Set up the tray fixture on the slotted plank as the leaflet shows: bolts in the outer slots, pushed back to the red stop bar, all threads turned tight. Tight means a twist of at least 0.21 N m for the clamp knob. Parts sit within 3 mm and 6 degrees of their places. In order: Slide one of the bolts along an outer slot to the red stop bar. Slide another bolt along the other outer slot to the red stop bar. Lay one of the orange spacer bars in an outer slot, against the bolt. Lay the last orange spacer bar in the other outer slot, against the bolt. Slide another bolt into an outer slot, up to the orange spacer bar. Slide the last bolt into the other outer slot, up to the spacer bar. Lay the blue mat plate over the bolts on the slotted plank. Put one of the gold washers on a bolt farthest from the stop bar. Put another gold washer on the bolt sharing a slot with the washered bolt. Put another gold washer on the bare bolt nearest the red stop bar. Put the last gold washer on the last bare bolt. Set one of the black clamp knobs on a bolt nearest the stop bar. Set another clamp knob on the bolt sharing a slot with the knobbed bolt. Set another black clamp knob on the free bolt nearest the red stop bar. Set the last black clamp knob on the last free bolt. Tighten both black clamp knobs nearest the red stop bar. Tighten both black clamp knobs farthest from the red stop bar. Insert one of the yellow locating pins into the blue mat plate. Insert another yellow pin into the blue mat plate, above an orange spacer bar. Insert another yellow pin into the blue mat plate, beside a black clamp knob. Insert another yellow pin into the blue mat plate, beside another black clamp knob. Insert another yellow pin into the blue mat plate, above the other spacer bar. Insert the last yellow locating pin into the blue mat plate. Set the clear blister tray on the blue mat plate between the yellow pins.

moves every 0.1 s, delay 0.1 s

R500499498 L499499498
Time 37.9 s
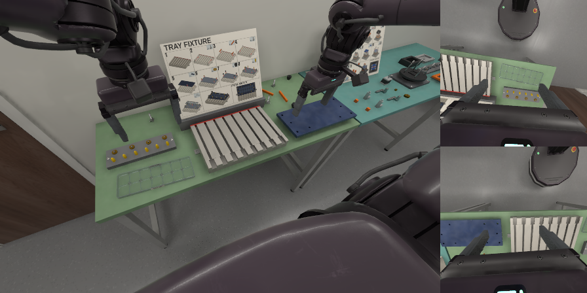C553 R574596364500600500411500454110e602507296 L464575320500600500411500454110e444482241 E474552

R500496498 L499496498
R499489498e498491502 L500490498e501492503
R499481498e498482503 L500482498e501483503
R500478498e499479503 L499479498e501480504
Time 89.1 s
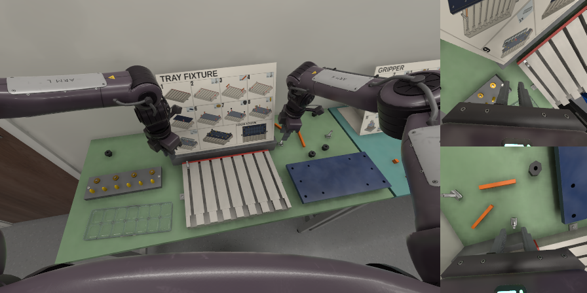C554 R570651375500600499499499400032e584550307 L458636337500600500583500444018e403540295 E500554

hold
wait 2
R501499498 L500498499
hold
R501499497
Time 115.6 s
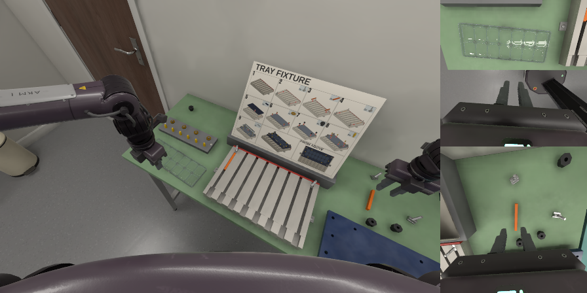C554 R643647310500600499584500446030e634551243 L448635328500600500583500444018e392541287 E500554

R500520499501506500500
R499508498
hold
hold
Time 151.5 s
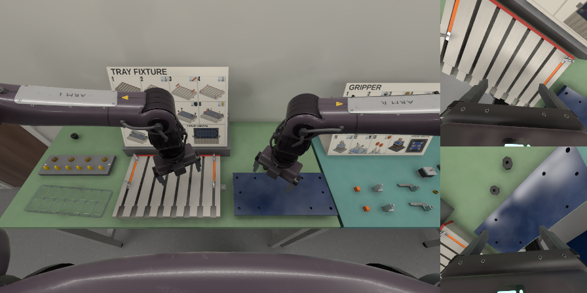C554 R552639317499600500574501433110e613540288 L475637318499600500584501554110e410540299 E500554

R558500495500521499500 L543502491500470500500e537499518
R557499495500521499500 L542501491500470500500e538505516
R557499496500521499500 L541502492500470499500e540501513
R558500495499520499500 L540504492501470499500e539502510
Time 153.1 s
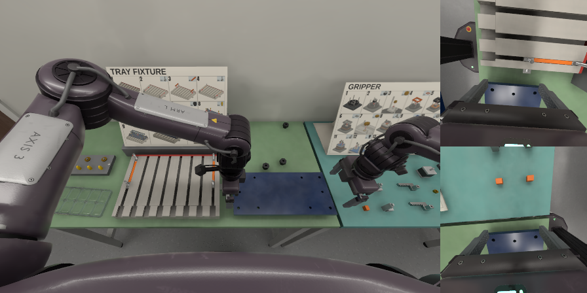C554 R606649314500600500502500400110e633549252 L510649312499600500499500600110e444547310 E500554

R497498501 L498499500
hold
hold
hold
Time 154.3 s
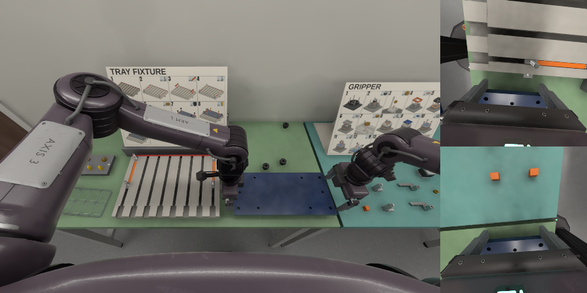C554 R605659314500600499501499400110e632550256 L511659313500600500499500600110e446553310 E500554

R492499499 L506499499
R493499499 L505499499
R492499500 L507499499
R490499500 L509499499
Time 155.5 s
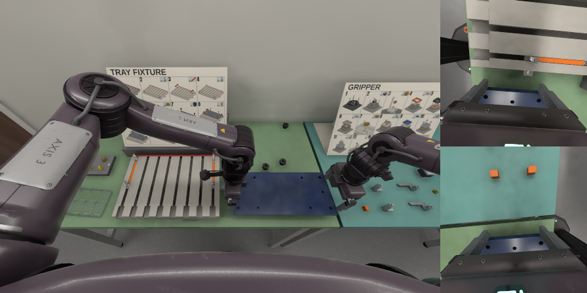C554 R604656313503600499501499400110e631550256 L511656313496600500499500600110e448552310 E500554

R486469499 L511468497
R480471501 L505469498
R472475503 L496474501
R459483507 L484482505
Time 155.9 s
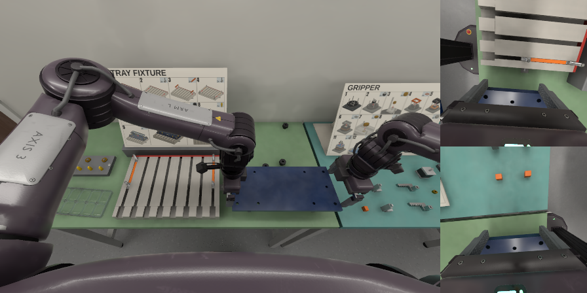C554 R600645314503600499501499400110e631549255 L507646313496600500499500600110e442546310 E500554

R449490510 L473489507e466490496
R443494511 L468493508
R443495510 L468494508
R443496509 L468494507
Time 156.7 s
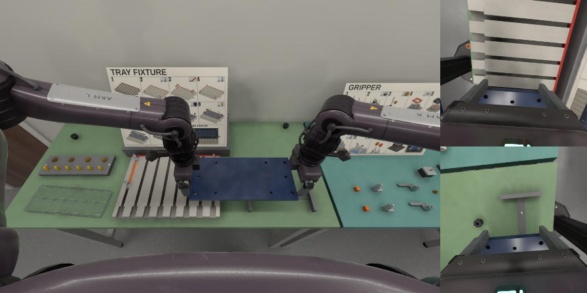C554 R563643321503600499501499400110e617546284 L470643320497600500499500600110e410539300 E500554

R442495510 L467495509500500496500
R442495510 L467496509
R442495510 L467496509
R442495510 L467495509
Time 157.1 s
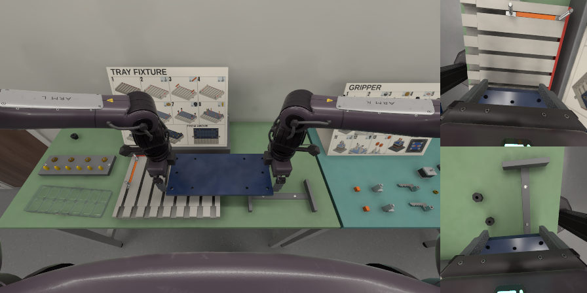C554 R544643325504600498501498400110e603547297 L451643324497600500499500600110e398539290 E500554

R442496510e459499525 L467495509e480497480
R442495510e456491522 L467496508e482498481
R443494510e455492519 L468495509e484501482
R443495510e456499516 L468495509e487501484
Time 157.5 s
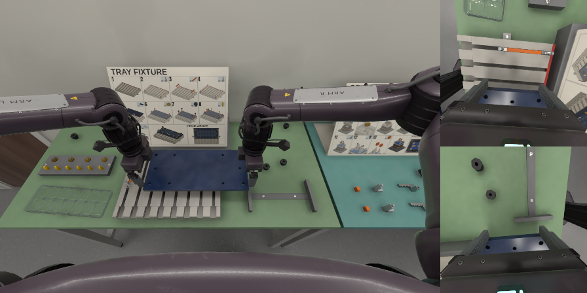C554 R524643329504600498501498400110e585545307 L432643328497600500499500600110e389539280 E500554

R443495510e457503512 L468496509e488506485
R447496508 L472498508e490508487
R453498506e464501506 L479500507
R465502504e472498503 L490502505
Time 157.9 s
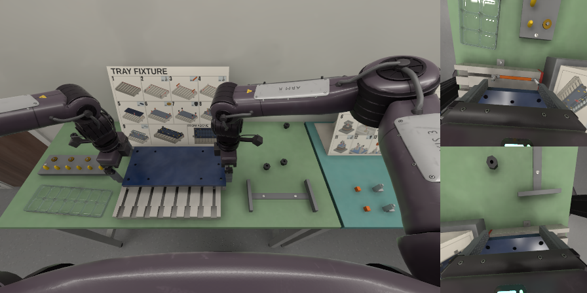C554 R506644333504600498501498400110e569546310 L413644332497600500499500600110e385541273 E500554

R476504502e483498502 L501504502
R484501500 L509501500e501503503
Le503502505
R488496499
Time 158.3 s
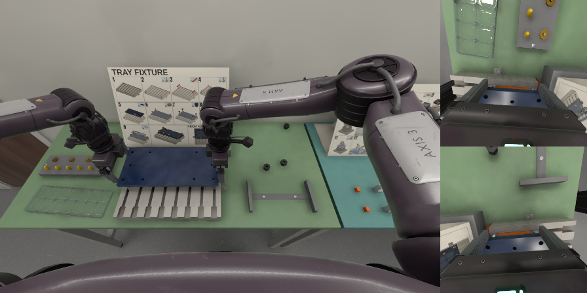C554 R504647333504600498502498400110e564546311 L411647332497600500498500600110e384543273 E500554

hold
hold
R488495498 L513496500
R489496498 L514497501
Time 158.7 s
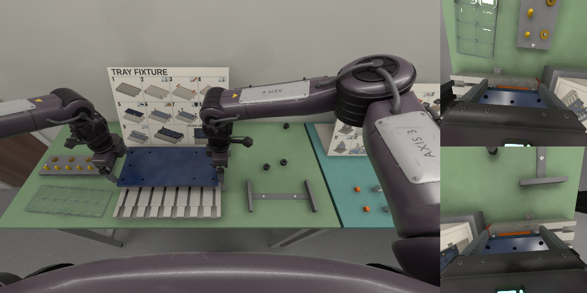C554 R504647333504600499501498400110e565546311 L411647332497600500499500600110e384543273 E500554

R489497498 L514497501
L513497500500501496500
R488497499 L513498500
R488498499 L513499500
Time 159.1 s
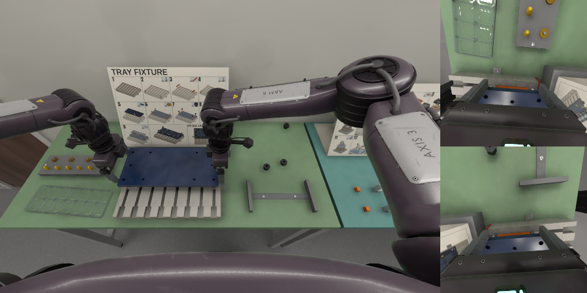C554 R504648333504600499501499400110e565546311 L411648333498600500499500600110e384543273 E500554

R488499499 L513499500
R488499499 L513499500
hold
hold
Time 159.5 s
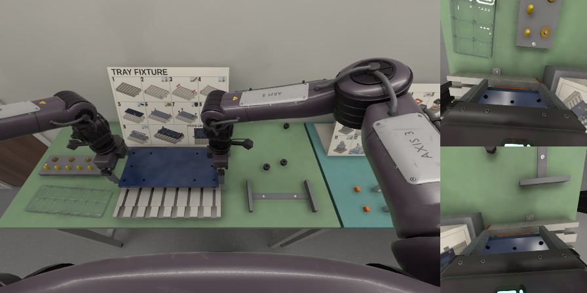C554 R504649333504600499501499400110e564547311 L412649333498600500499500600110e384543274 E500554

hold
R487498498 L512499500
R487501499 L512502500
R488504499 L513504500
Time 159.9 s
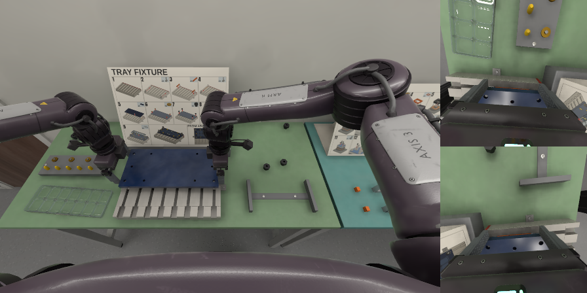C554 R504650333504600499501499400110e564548311 L411651333498600500499500600110e384544274 E500554

R488505499 L513505500
R488505499 L513506500e502508505
R488504499 L513505500e503510505
R487502499 L512503500
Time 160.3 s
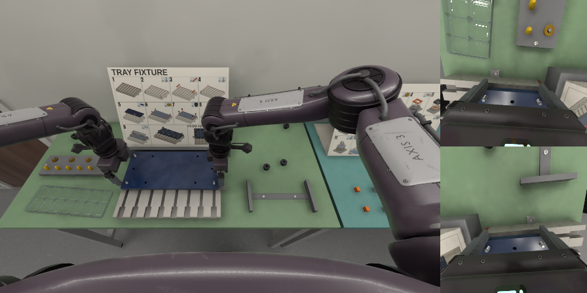C554 R504655333504600499501499400110e563550311 L412655332498600500499500600110e385547275 E500554

R488501499 L513501500
R488499499 L513499500
R488499499 L513500500
hold
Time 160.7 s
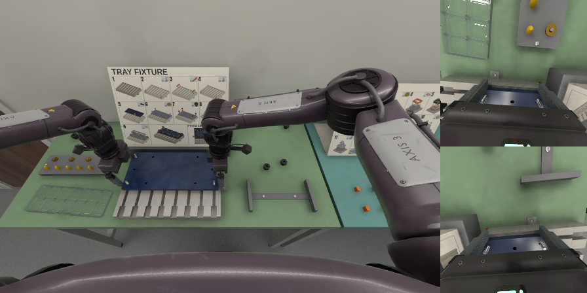C554 R504656334503600499501499400110e563551312 L411656333498600501499499600110e385548276 E500554

hold
R492500499 L510500500
R495499499 L506500500
R498499499 L503500500
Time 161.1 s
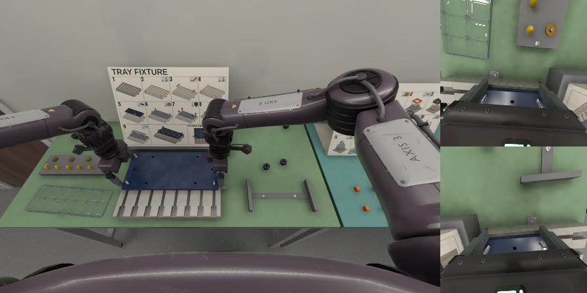C554 R504656334502600499501499400110e564551312 L411656333499600501499499600110e385548275 E500554

R502499499 L499500500
R506499499 L495500499
R509497499 L493497498
R507485499e506489500 L496484498500498500500
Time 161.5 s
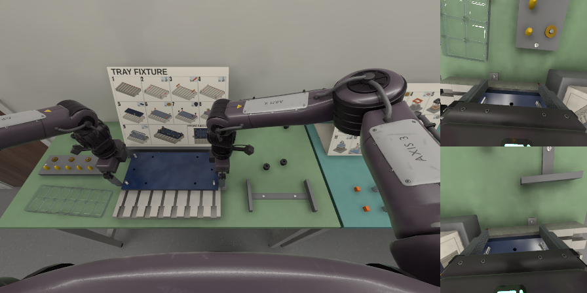C554 R506655333500600499501499400110e567551311 L409655333501600500499500600110e384548274 E500554

R505471499 L497470500500496500460
R512465499 L490464503500495500460
R522467500 L478468506500495500460
R537476502 L464478513500496500500
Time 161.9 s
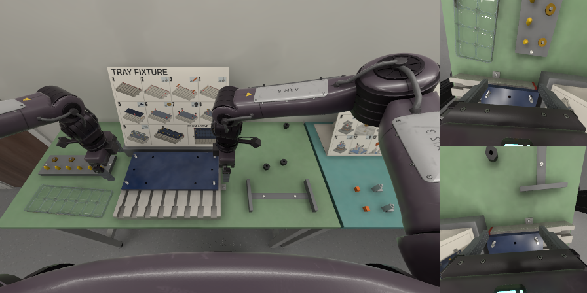C554 R511642334500600500501500400110e574543310 L404642335501600501492499600106e382544270 E500554

R549485503 L452490517500498501460
R556492504e540491485 L448497519500498501460
R558495504e539491482 L447500519500498500460
R557496503e537494480 L448503518500498500473
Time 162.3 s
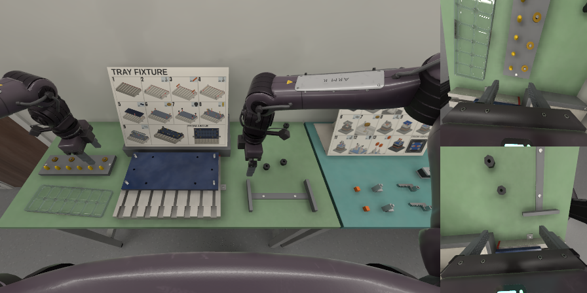C554 R534637336500600500501500400110e593538303 L380640343501600500489500599048e384544273 E500554

R557495503e534496479 L452508516500497501500
R557495503e531497478 L465517512501494501500
R555496503e528499478 L480525507501491501500
R544497502e520500483 L491528502500491501500
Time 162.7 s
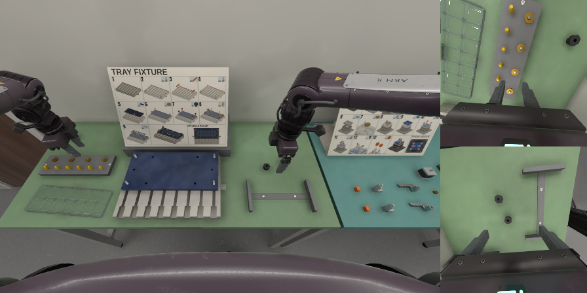C554 R558636338500600500501500400110e609536292 L364648349501600500480500598035e391550283 E500554

R532497501e510499490 L498525500500492501500
R517498500 L500515498
R505499499
L501499498
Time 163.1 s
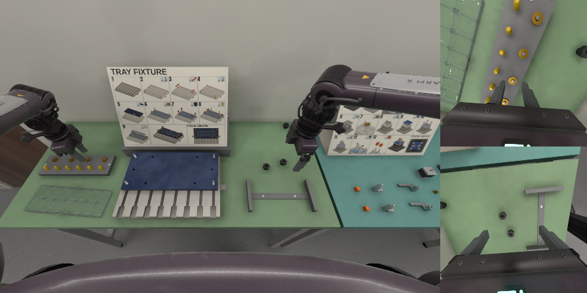C554 R567635339500600500501500400110e613536288 L363655349500600500473500596035e393555286 E500554

hold
hold
hold
hold
R502500498 L504498498
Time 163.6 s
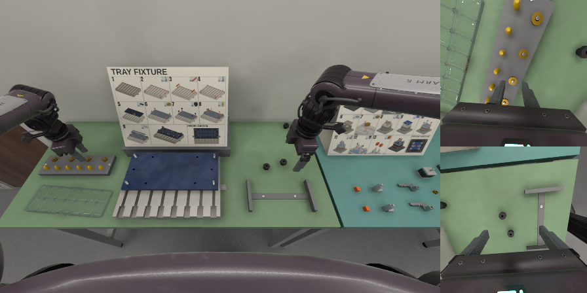C554 R567635339500600500501500400110e613536288 L363655349500600500474500596035e393555286 E500554

R503500498
hold
hold
hold
L501508497500499500500
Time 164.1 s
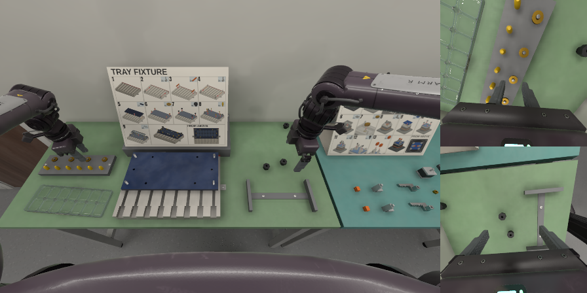C554 R567635339500600500501500400110e613536288 L364655349500600500473500596035e393555286 E500554

L501516497
L501515497
L501509498501500500464
L501504498
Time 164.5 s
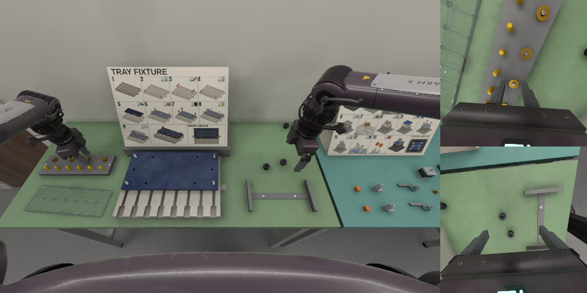C554 R567635339500600500501500400110e613536288 L364661349500600500473500596035e394559287 E500554

hold
hold
hold
hold
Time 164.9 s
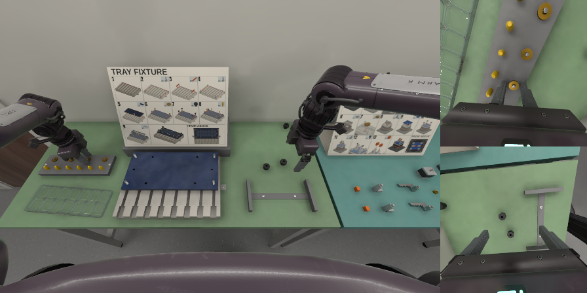C554 R567635339500600500501500400110e613536288 L364662349500600500473500596020e394559287 E500554

hold
hold
L502482498
L503465498
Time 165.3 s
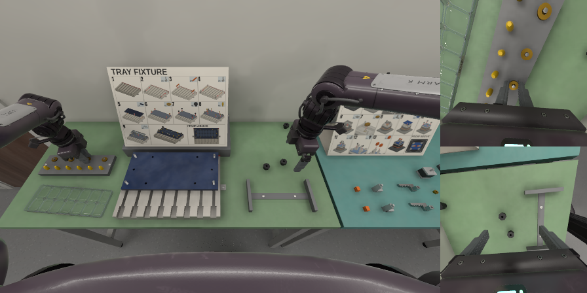C554 R567635339500600500501500400110e613536288 L364657349500600501473499596019e393557285 E500554

L509458495
L519461493
L536472490499500500500
L552485487
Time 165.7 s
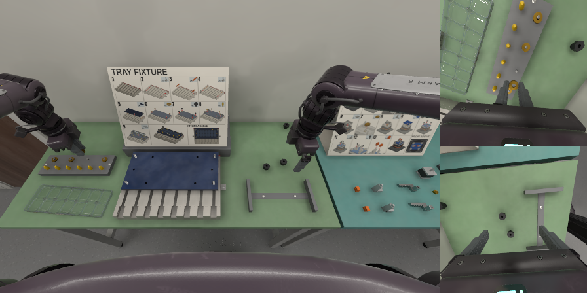C554 R567635339500600500501500400110e613536288 L372644347500600501473499596019e386548278 E500554

L560493485
L563497485
L563498485
L563499484e504499506
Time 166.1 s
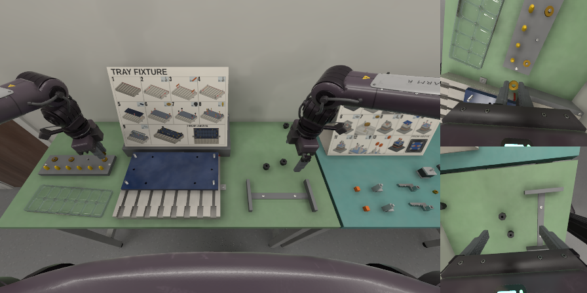C554 R567635339500600500501500400110e613536288 L399642341500600500473500596019e383547273 E500554

L562499484e507498511
L562499485e509499515
L563499485e515501521
L562499485e517502523
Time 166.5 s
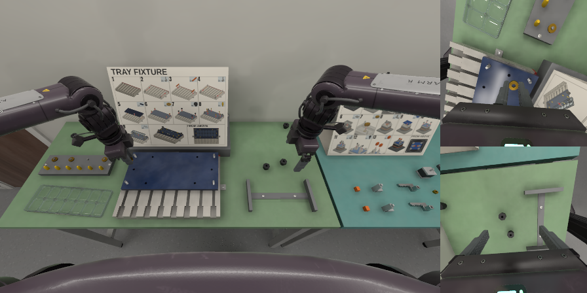C554 R567636339500600500501500400110e613536288 L427642335500600500472500596019e386547279 E500554

L562499485e521501526
L562499485
L562499485
L562499485500500499500e535496530
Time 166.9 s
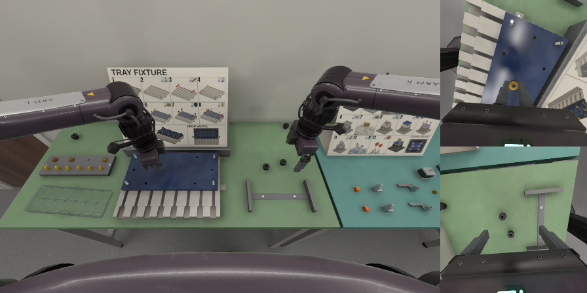C554 R567636339500600500501500400110e613536288 L458642328500600500472500596019e397548290 E500554

L562499485e540493530
L561498485e543497528
L561498485e549495526
L559499486e550494522
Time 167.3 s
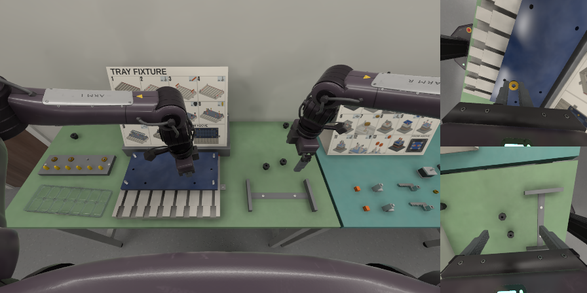C554 R567635339500600500501500400110e612536288 L482641323500600500472500596019e416545303 E500554

L548500487e542499515
L535499490e533496509
L518499494
hold
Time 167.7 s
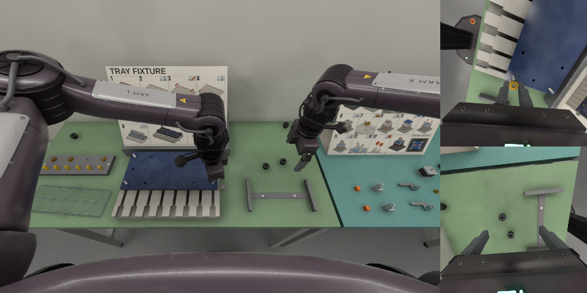C554 R567635339500600500501500400110e612536288 L498640319500600500473500596019e430542308 E500554

hold
hold
hold
hold
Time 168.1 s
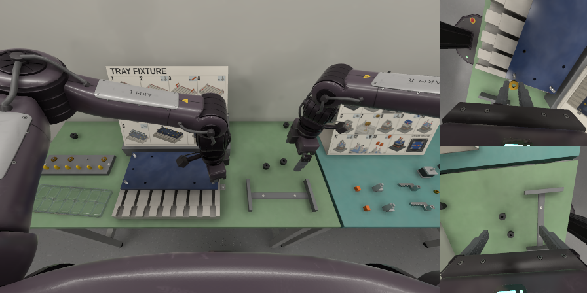C554 R567634339500600500501500400110e612536288 L498640319501600500472500596019e431543308 E500554

L499499499
L497500500
hold
hold
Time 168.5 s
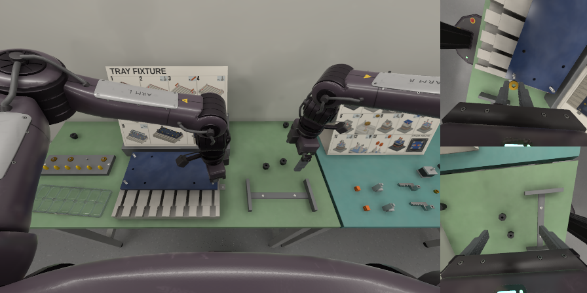C554 R567635339500600500501500400110e612536288 L497640320501600500472500596019e430543308 E500554

hold
hold
L497505498
L496511497
L496514498
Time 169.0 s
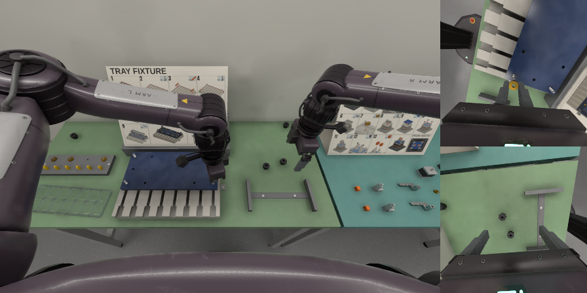C554 R567635339500600500501500400110e612536288 L497642319500600500472500596019e430544308 E500554

L498513499
L499510498
L499506498
L499503499
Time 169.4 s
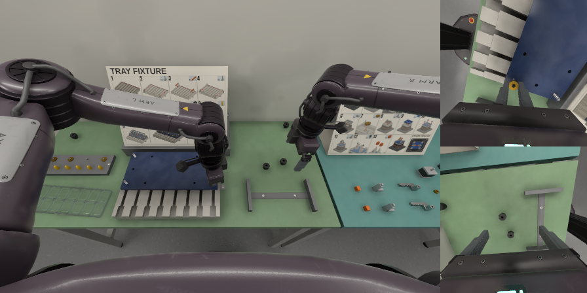C554 R567635339500600500501500400110e612536288 L497648319501600500473500596019e430547308 E500554

hold
hold
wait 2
L499503499
L499506499
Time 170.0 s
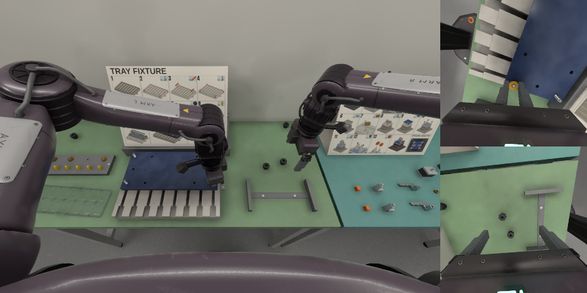C554 R567635339500600500501500400110e612536288 L497648319501600500472500596019e430547308 E500554

L499508499
L499508499500500500513
hold
L499501499
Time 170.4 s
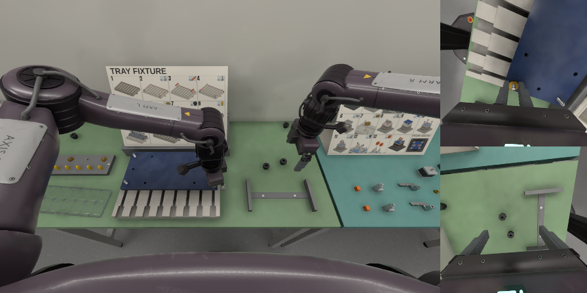C554 R567635339500600500501500400110e612536288 L496652319500600500472500596020e431549308 E500554

hold
L499497499
L498484499501498500500
L495471500501495500504e493484498
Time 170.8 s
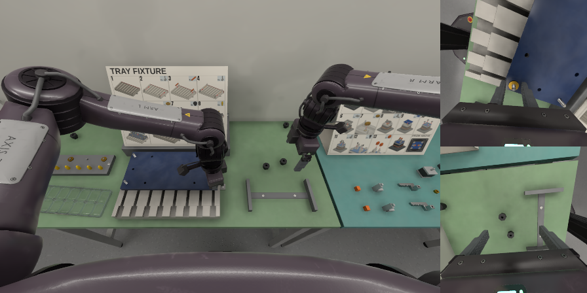C554 R567635339500600500501500400110e612536288 L496651319500600500472500596032e430548308 E500554

L480469504500492500500e480481494
L464475508499491500500e466483489
L451486512499492500500
L444495514500492500500
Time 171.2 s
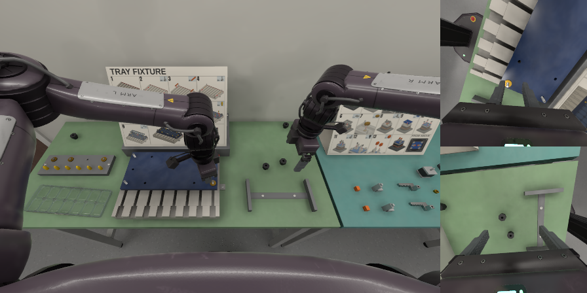C554 R567635339500600500501500400110e612536288 L485639322501600500461500592036e416541303 E500554

L441500514500492500500
L442500514500492500500e462499477
L443499514500492500500e468497477
L442500514500492500500e471498476
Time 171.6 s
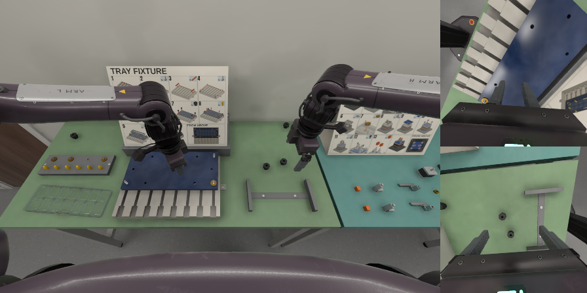C554 R567635339500600500501500400110e613536288 L460640329501600500450500586036e399541292 E500554

L442500515500492500500e476502478
L443499515500492501500e481501481
L443500514500492501500e486500484
L443500514500491500500e487501485
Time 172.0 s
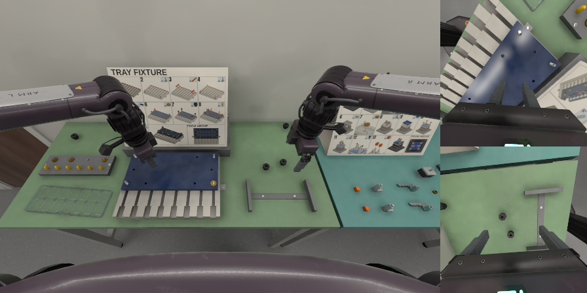C554 R567635339500600500501500400110e613536288 L434640335501600500440501580036e389541282 E500554

R500499499 L442499515500491500500
L443499514500492501500
L443500514501492501500
L443500515501492501500
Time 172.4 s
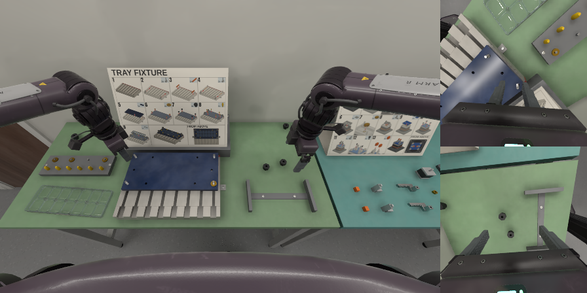C554 R567636339500600500501500400110e613536288 L405640343501600500428501570036e385543276 E500554

L445503514500492501500
L450508512500491500500e509503512
L463517509500489500500e509508514
L478523506501489501500e509515513
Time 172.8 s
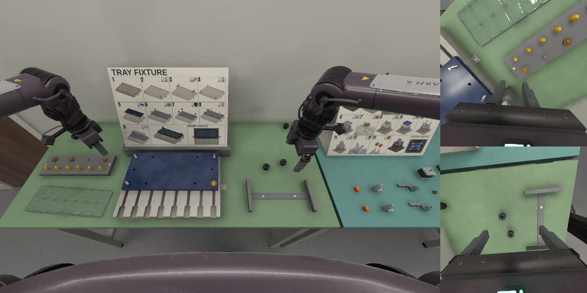C554 R567635339500600500501500400110e613536288 L385642348501600500421501561036e388544280 E500554

L490528502501490501500e509515512
L497526499500492501500e510515510
L501515499
hold
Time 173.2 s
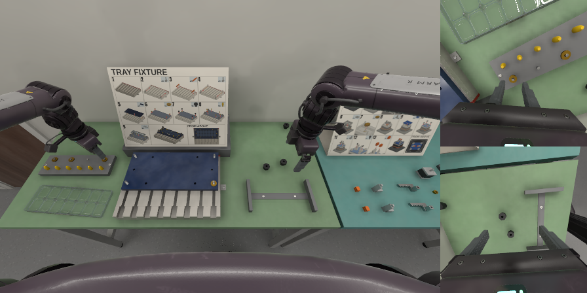C554 R567635339500600500501500400110e613536288 L381655349500600499413501550036e390551283 E500554

L501498499501499500500
L501498498
hold
L501500499
